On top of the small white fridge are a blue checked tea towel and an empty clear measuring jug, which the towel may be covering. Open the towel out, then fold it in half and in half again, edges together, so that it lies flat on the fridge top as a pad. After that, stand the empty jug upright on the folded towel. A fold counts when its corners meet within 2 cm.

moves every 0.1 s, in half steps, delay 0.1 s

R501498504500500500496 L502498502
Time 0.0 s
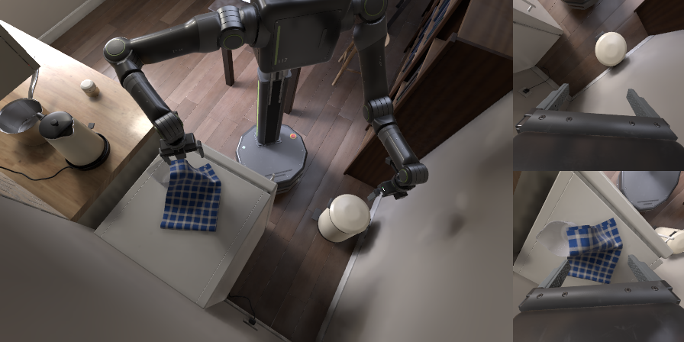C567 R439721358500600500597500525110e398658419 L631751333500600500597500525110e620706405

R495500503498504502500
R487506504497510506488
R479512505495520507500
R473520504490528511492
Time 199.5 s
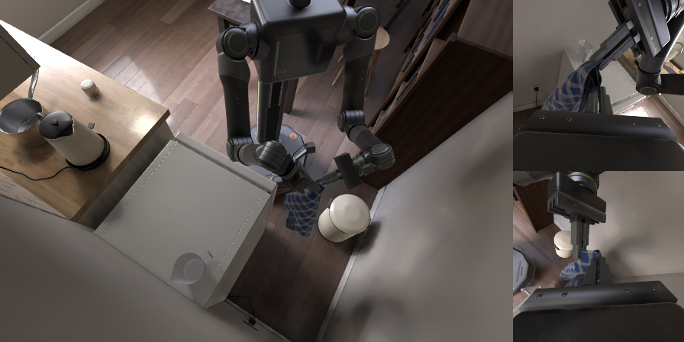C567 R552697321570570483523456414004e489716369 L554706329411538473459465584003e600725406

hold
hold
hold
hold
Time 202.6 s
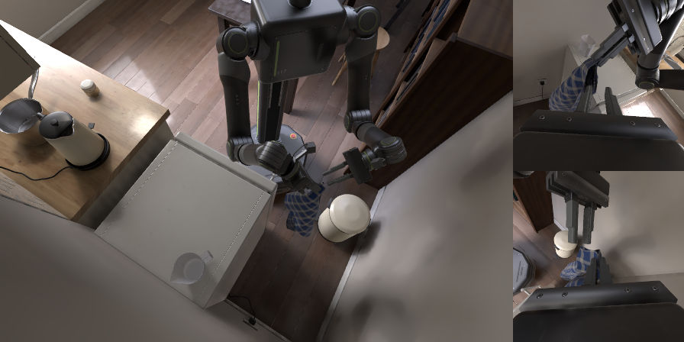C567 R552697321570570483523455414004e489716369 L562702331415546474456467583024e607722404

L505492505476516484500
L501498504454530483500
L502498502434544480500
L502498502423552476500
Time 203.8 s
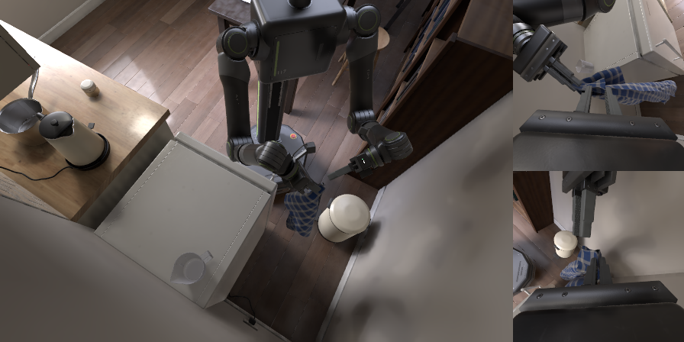C567 R552697321570570483523456414004e489716369 L564700332419553475549585520024e608719401

L499498504415556473500
L500498502417554475500
L502500502423550476500
L502500502432544479500
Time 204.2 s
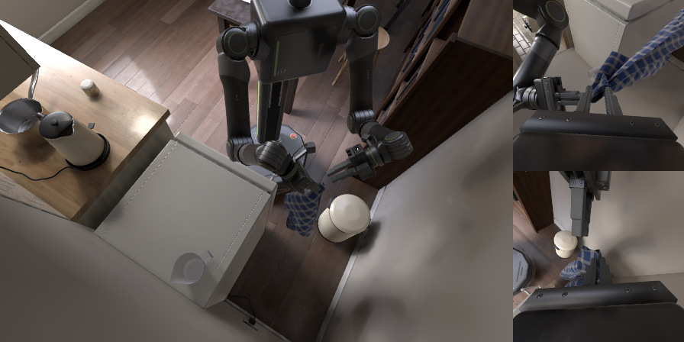C567 R552697321570570483523456414004e489716369 L564700332419553475558567454024e608719401

L499498504446536484500
L499498504463524488500
L499498504483510495500
hold
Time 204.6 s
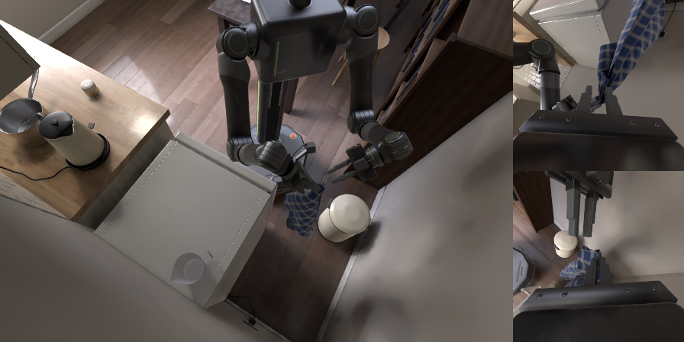C567 R552697321570570483523456414004e489716369 L564700332419553475547534419024e608719401

L502498502500500500500
hold
hold
hold
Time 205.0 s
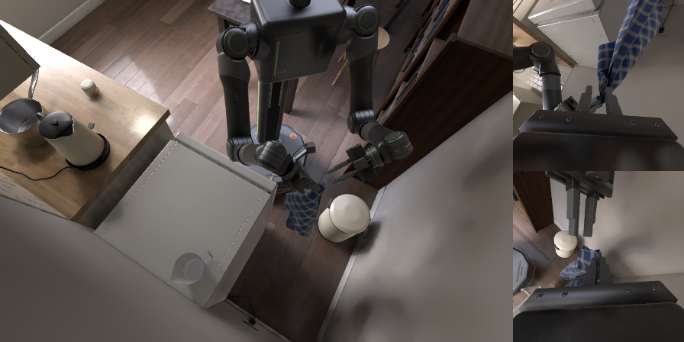C567 R552697321570570483523456414004e489716369 L564700332419553475546532417024e608719401

L499498504
L498502500502504502503
L497510491507514509500
L496516487508518511500
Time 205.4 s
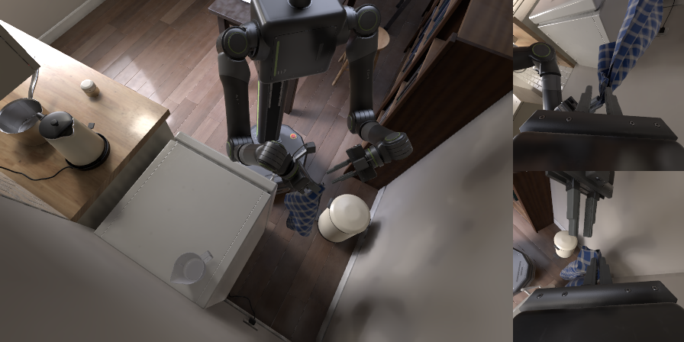C567 R552697321570570483523455414004e489716369 L564701331417552478544534416024e609718400

L492518487506516511500
L483516491505512507500
L476514496
L473510502
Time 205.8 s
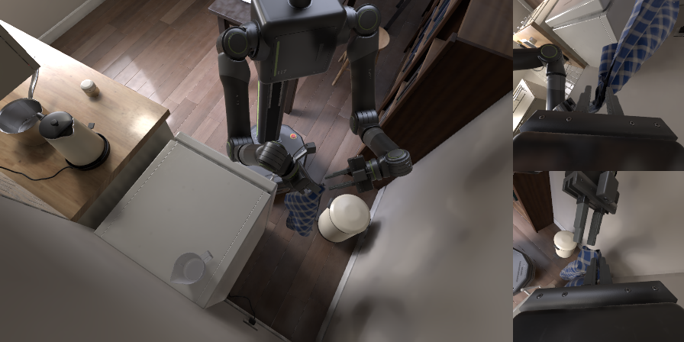C567 R552697321570570483523456414004e489716369 L561705328412547490532541414027e607715398

L475510506
L477508507
L479508505
L483506505
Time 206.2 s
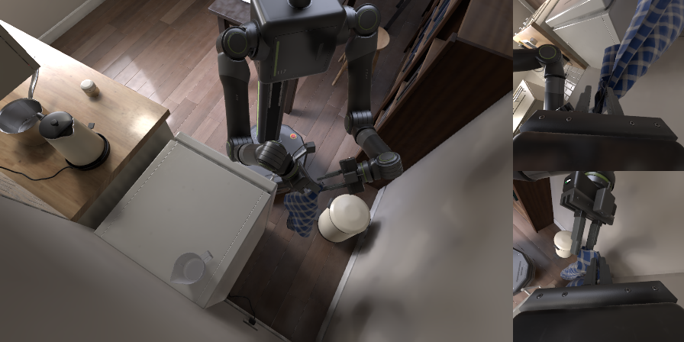C567 R552697321570570483523456414004e489716369 L555708328412547490532541414027e602717399

hold
L499498504
L501498504500500502500
hold
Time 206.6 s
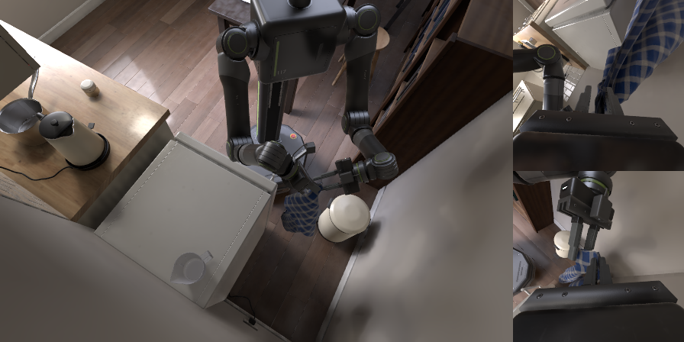C567 R552697321570570483523456414004e489716369 L554708329412547490532541414027e602718399

hold
hold
hold
hold
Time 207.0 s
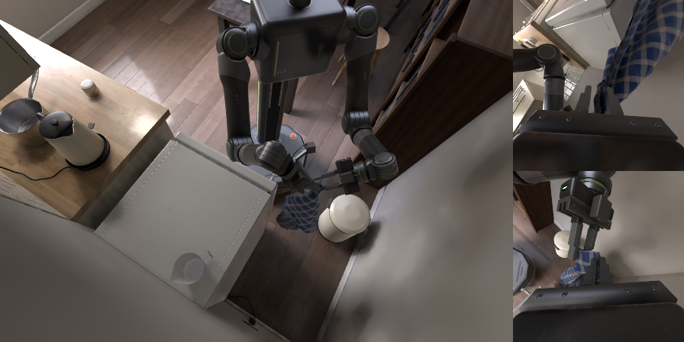C567 R552697321570570483523456414004e489716369 L554708329412546490532541414027e602718399

hold
hold
hold
hold
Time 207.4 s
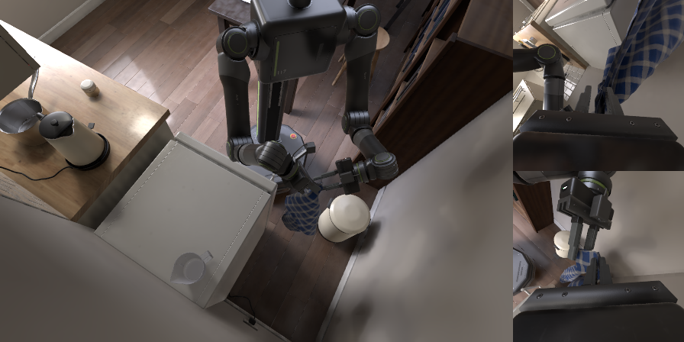C567 R552697321570570483523456414004e489716369 L554708329412546490532541414027e602718399

hold
hold
hold
hold
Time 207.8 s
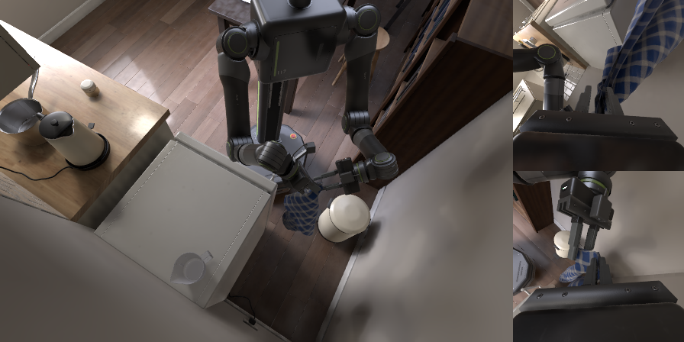C567 R552697321570570483523456414004e489716369 L554708329412546490532541414027e602718399

hold
hold
hold
hold
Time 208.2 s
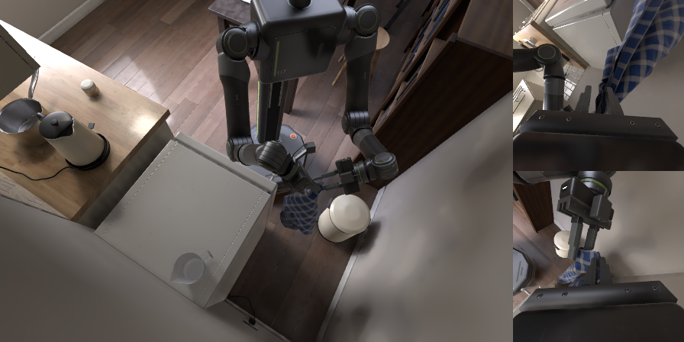C567 R552697321570570483523456414004e489716369 L554708329412546490532541414027e602718399

hold
hold
hold
hold
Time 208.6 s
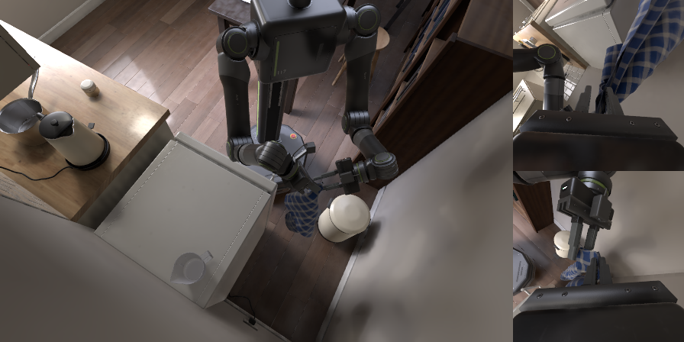C567 R552697321570570483523456414004e489716369 L554708329412546490532541414027e602718399

hold
hold
hold
hold
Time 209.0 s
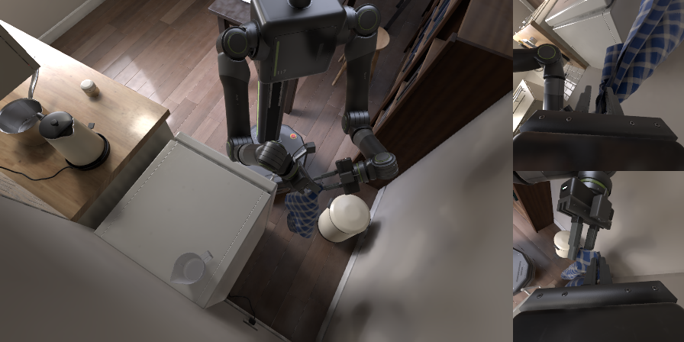C567 R552697321570570483523456414004e489716369 L554708329412546490532541414027e602718399

hold
hold
hold
hold
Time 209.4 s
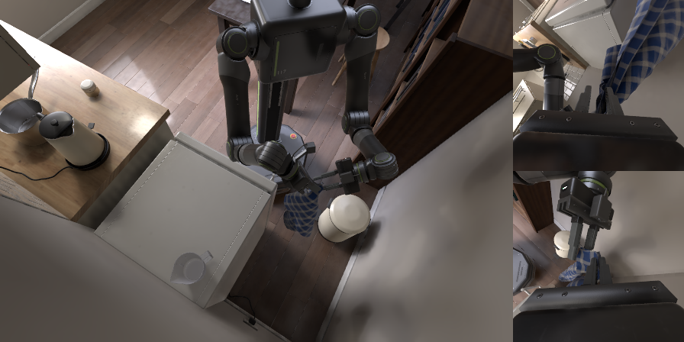C567 R552697321570570483523456414004e489716369 L554708329412546490532541414027e602718399

hold
hold
hold
hold
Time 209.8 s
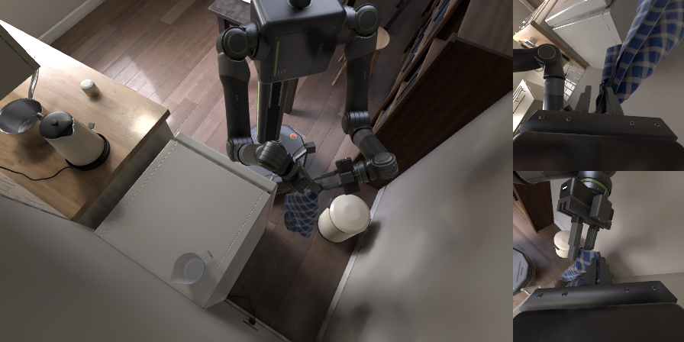C567 R552697321570570483523456414004e489716369 L554708329412546490532541414027e602718399

hold
hold
hold
hold
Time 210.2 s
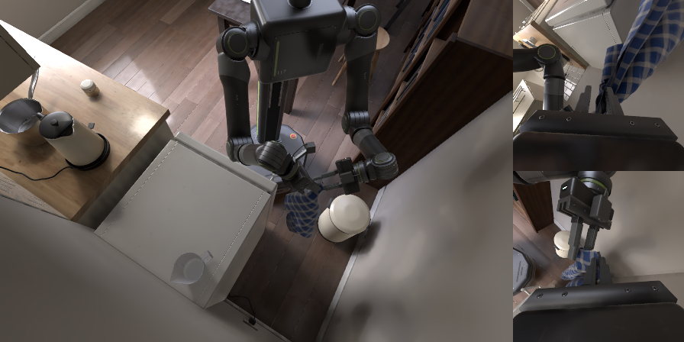C567 R552697321570570483523456414004e489716369 L554708329412546490532541414027e602718399

hold
hold
hold
hold
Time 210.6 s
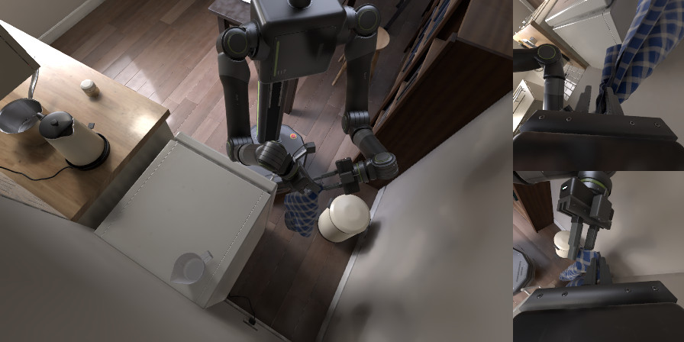C567 R552697321570570483523456414004e489716369 L554708329412546490532541414027e602718399

hold
hold
hold
hold
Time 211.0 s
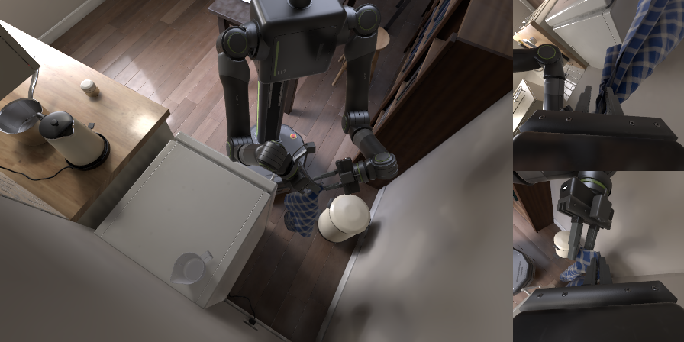C567 R552697321570570483523456414004e489716369 L554708329412546490532541414027e602718399

hold
hold
hold
hold
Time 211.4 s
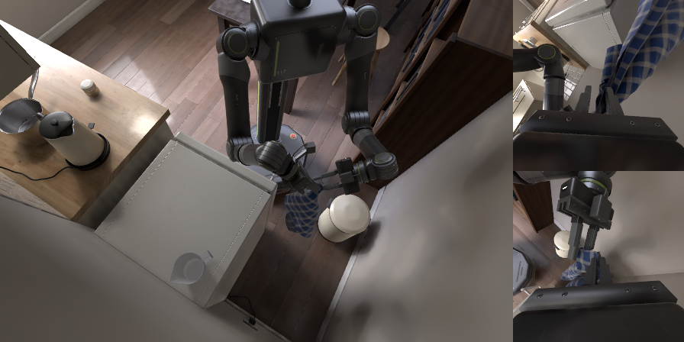C567 R552697321570570483523456414004e489716369 L554708329412546490532541414027e602718399

hold
hold
hold
hold
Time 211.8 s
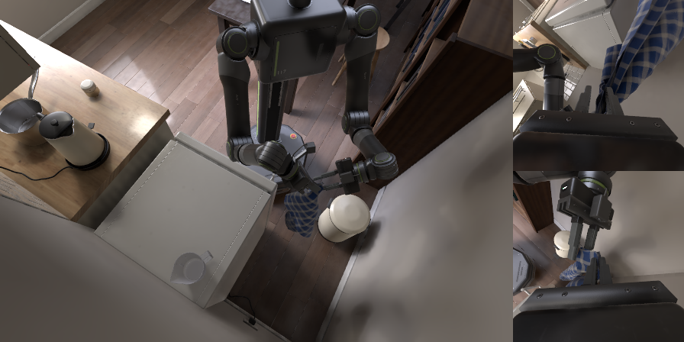C567 R552697321570570483523456414004e489716369 L554708329412546490532541414027e602718399

hold
hold
hold
hold
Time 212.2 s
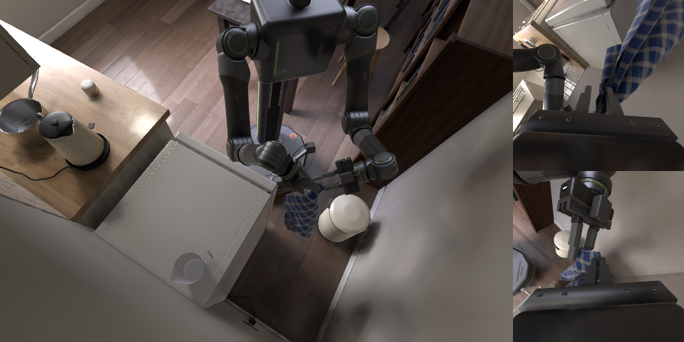C567 R552697321570570483523456414004e489716369 L554708329412546490532541414027e602718399

hold
hold
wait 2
L506494503
L510492504
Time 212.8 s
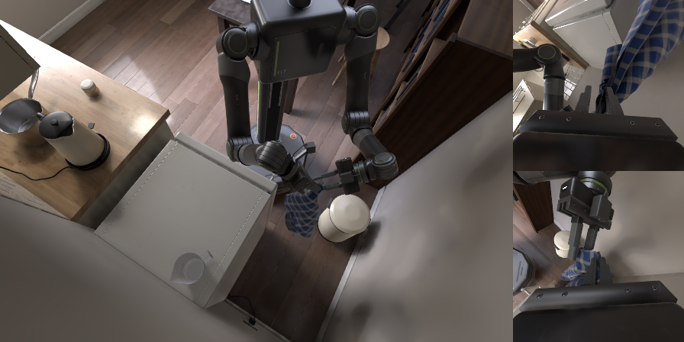C567 R552697321570570483523456414004e489716369 L554708329412546490532541414027e602717399

L514490504
L515490506500500500488
L511494506
L505496505
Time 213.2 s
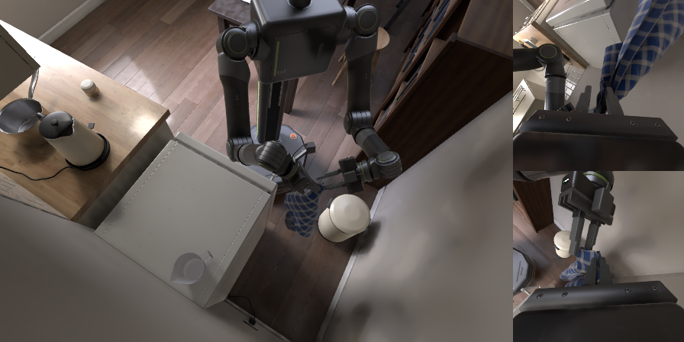C567 R552697321570569483523456414004e489716369 L556707329412547490532541414027e604717399

hold
L497498504
L493500503
L490502502
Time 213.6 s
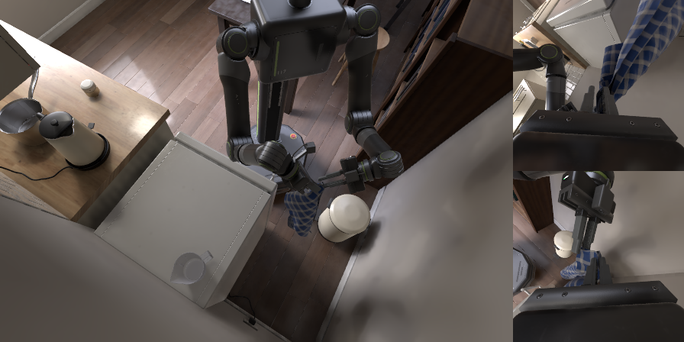C567 R552697321570570483523456414004e489716369 L557706329412547490532541414015e604717399

L490502502
L490502502
hold
hold
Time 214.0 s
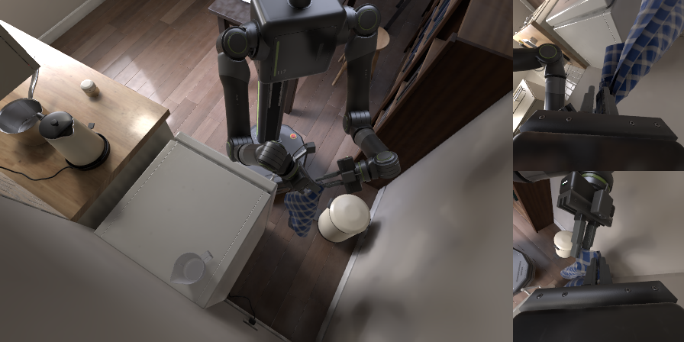C567 R552697321570570483523456414004e489716369 L554707329412547490532541414015e602717399

hold
hold
hold
L502498502
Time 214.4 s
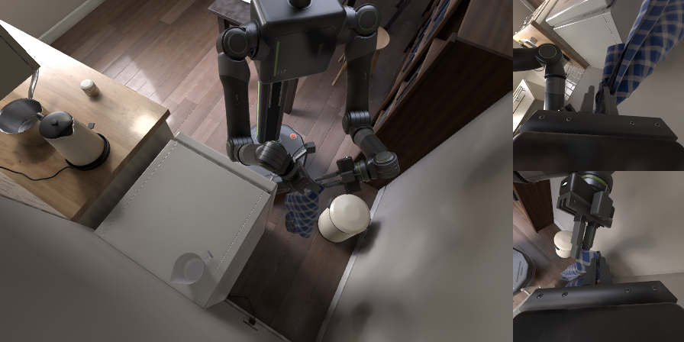C567 R552697321570570483523456414004e489716369 L554707329412547490532541414015e602717399

hold
hold
hold
hold
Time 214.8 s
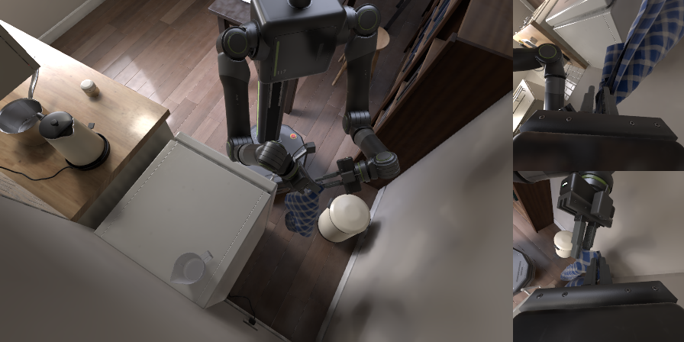C567 R552697321570570483523456414004e489716369 L554707329412547490532541414015e602717399

hold
hold
hold
hold
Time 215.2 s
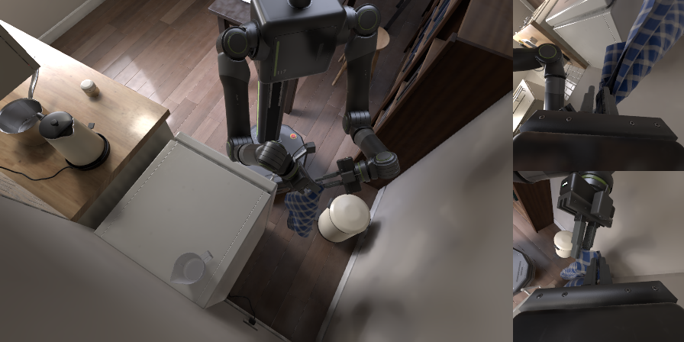C567 R552697321570570483523456414004e489716369 L554707329412547490532541414015e602717399

hold
hold
hold
hold
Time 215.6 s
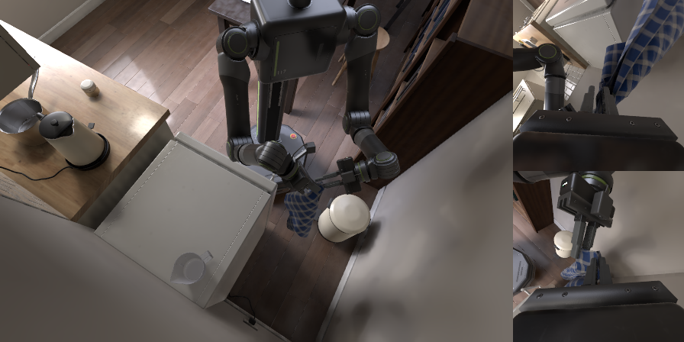C567 R552697321570570483523456414004e489716369 L554707329412547490532541414015e602717399

hold
hold
hold
hold
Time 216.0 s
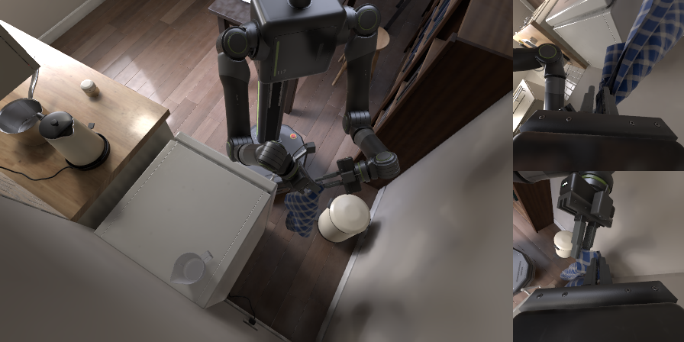C567 R552697321570570483523456414004e489716369 L554707329412547490532541414015e602717399

hold
hold
hold
hold
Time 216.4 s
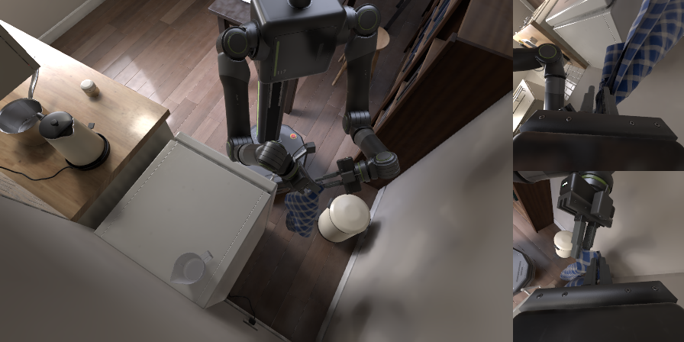C567 R552697321570570483523456414004e489716369 L554707329412547490532541414015e602717399

hold
hold
hold
hold
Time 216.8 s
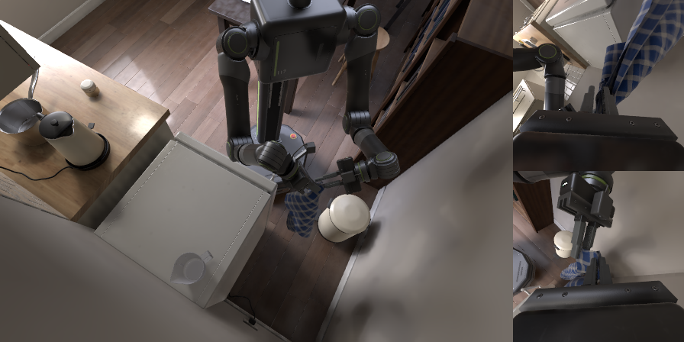C567 R552697321570570483523456414004e489716369 L554707329412547490532541414015e602717399

hold
hold
hold
hold
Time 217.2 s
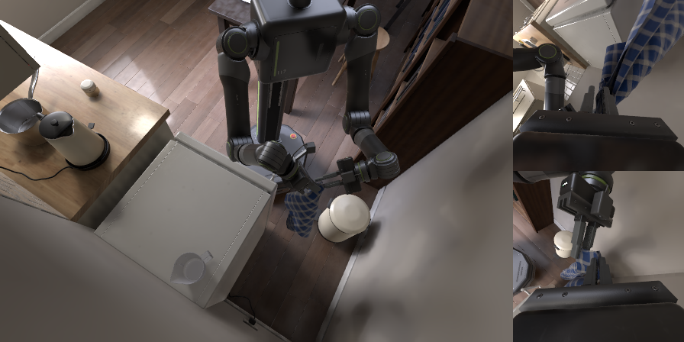C567 R552697321570570483523456414004e489716369 L554707329412547490532541414015e602717399

hold
hold
hold
hold
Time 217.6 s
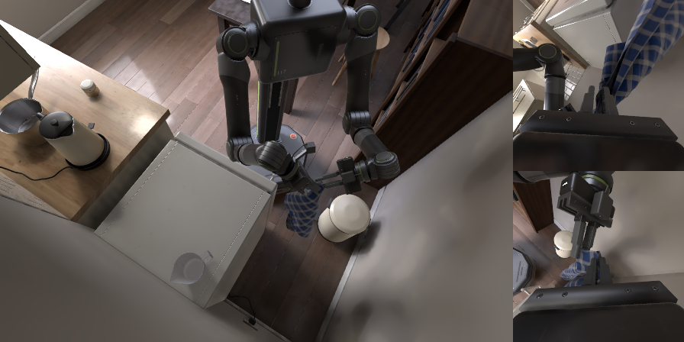C567 R552697321570570483523456414004e489716369 L554707329412547490532541414015e602717399

hold
hold
hold
hold
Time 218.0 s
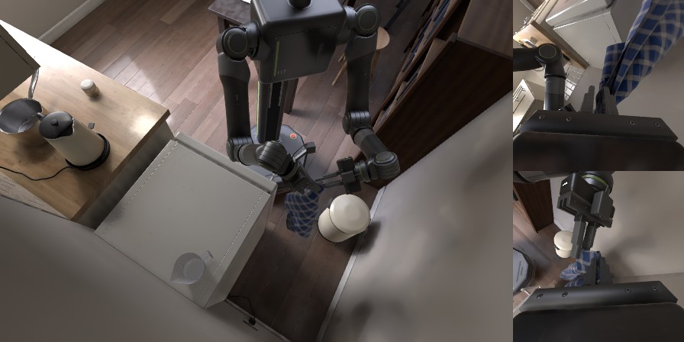C567 R552697321570570483523456414004e489716369 L554707329412547490532541414015e602717399

hold
hold
L501498504500500500485
hold
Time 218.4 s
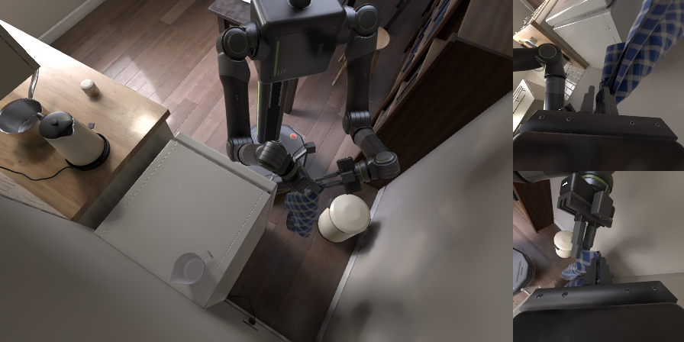C567 R552697321570570483523456414004e489716369 L554707329412547490532541414015e602717399

hold
hold
hold
hold
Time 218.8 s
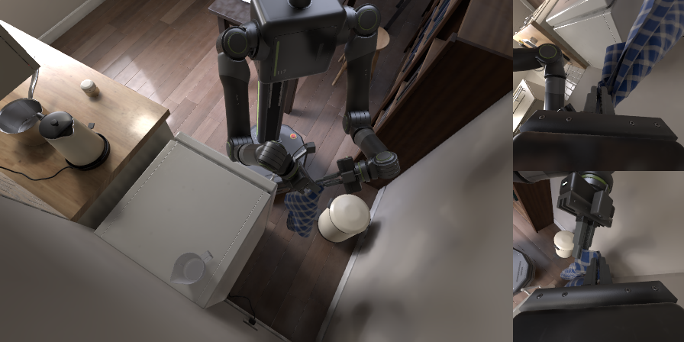C567 R552697321570570483523456414004e489716369 L554707329412547490532541414003e602717399

hold
hold
hold
hold
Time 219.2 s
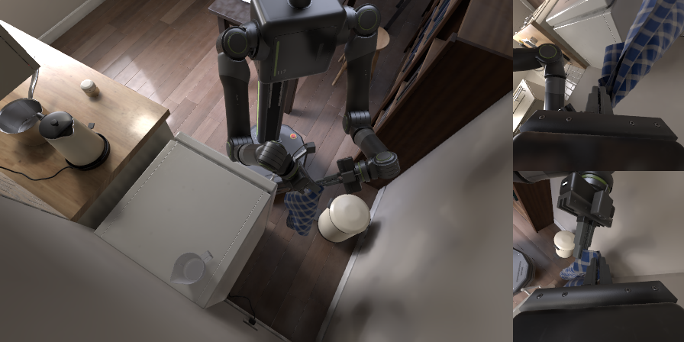C567 R552697321570570483523456414004e489716369 L554707329412547490532541414003e602717399

hold
hold
hold
hold
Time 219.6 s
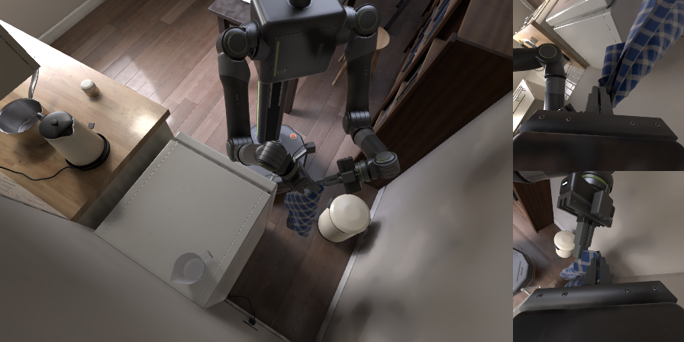C567 R552697321570570483523456414004e489716369 L554707329412547490532541414003e602717399

hold
hold
hold
hold
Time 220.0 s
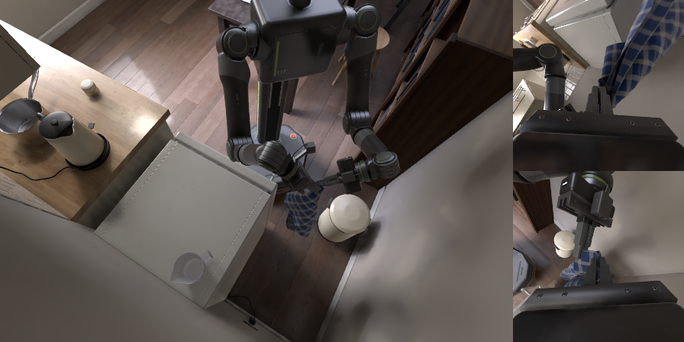C567 R552697321570570483523456414004e489716369 L554707329412547490532541414003e602717399

hold
hold
hold
hold
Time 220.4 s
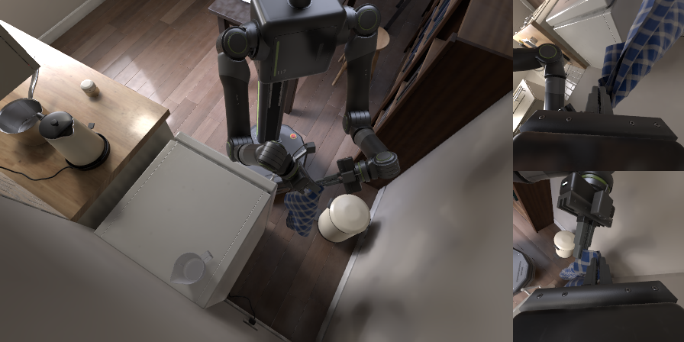C567 R552697321570570483523456414004e489716369 L554707329412547490532541414003e602717399

hold
hold
hold
hold
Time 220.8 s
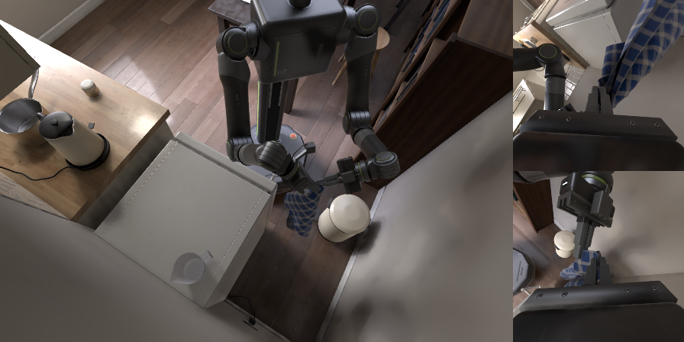C567 R552697321570570483523456414004e489716369 L554707329412547490532541414003e602717399

hold
R499498504500500500526
hold
hold
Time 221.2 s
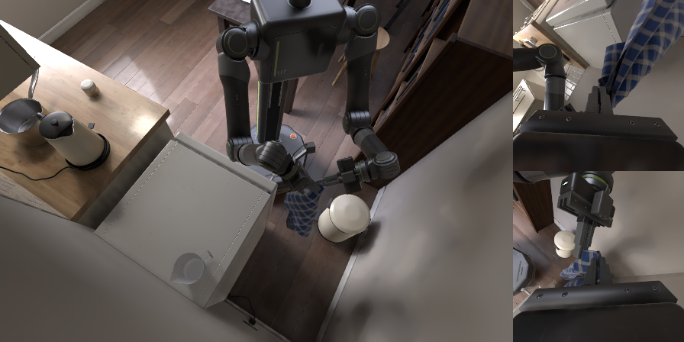C567 R552697321570570483524456414004e489716369 L554707329412547490532541414003e602717399

R502498502
hold
hold
hold
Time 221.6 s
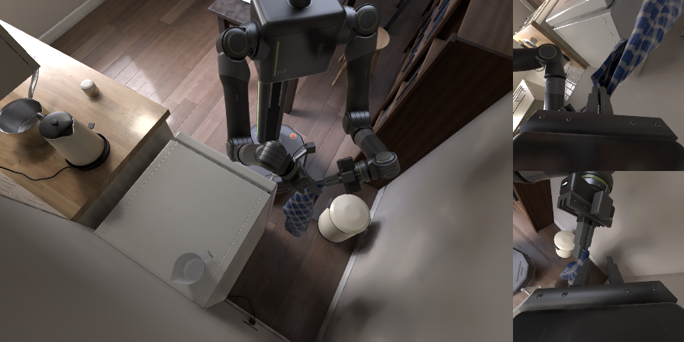C567 R552697321570570483523456413030e489716369 L554707329412547490532541415003e602717399

hold
R495494505 L501494504504498501500
R487484508 L503488505516492502500
R478476509 L503484505525486506500
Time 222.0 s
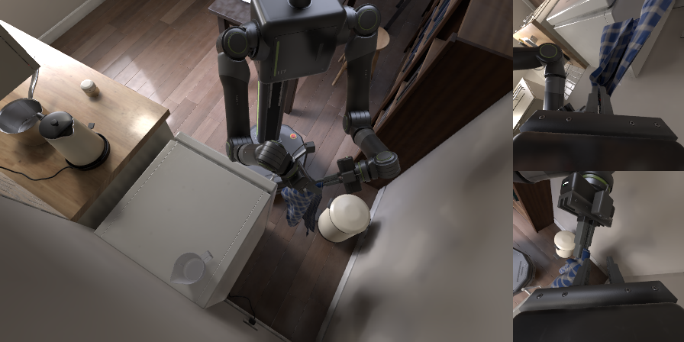C567 R551696321570570483523456413030e488715368 L555706329412546490534546418003e603717399

R474472510500500500503 L503482505531484507500
R472470510 L505482505533484507500
R472472510500500498500 L506480503533484507500
R472474510500500498503 L506478503533484507500
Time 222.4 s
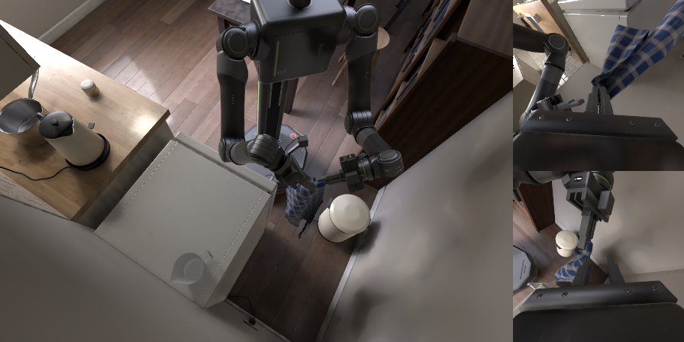C567 R545690323570569483523456413033e480711365 L556703329411544490540566437003e604716398

R472476508501500496500 L504476503531486507500
R472478508503502494500 L502470502531486509500
R470482508504502490500 L500466498533486509500
R469484505504500488500 L498462498533486507500
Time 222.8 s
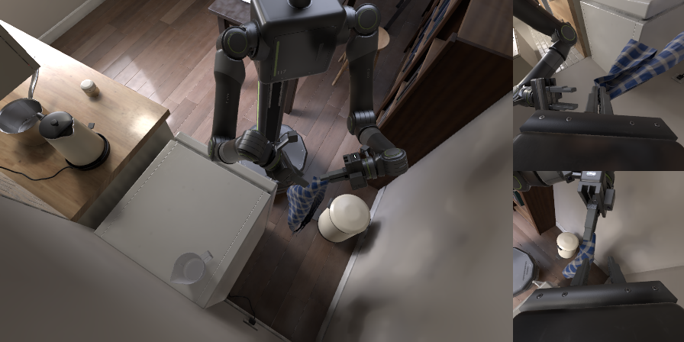C567 R538685324573566484520456412034e470709365 L556697329409541491541582460003e606713396

R467486505506502487503 L495456495533486507500
R467488505506502485500 L495452495533488509500
R467490503505502483500 L495452495533488509500
R467492503507502481500 L495450493533486509500
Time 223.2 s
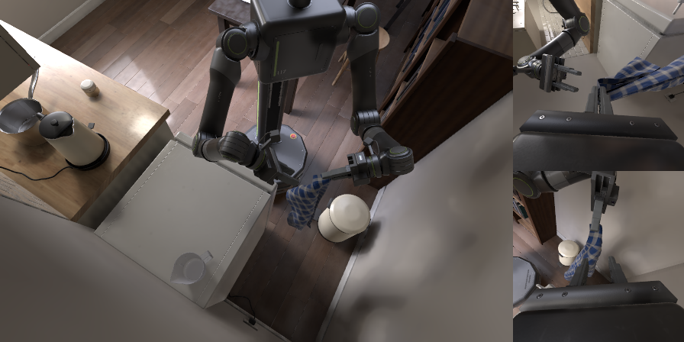C567 R531683324579559485515458410037e460707367 L555688327408538492539591483003e607709393

R467492503507502481500 L495450493533486509500
R467490503507502483500 L495450495535488509500
R467490503507502483500 L495450493535488509500
R467492503505502483503 L495450493533486511500
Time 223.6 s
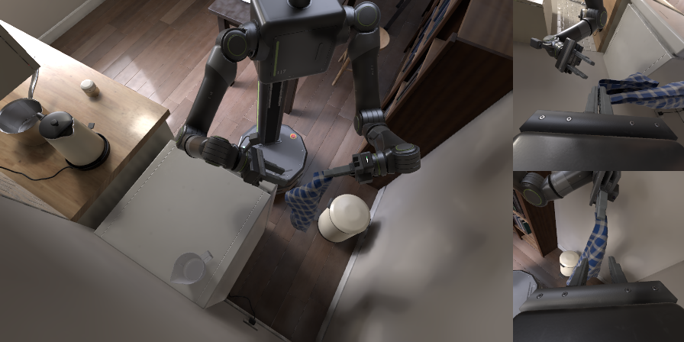C567 R523681324587547487507462408037e443706374 L553676325406534493532593515003e607700388

R467492503505502483500 L495450493533486509500
R467490503507502483500 L495450495533488509500
R467490503507502481500 L495450493533488509500
R469492503507502481500 L495450493533488509500
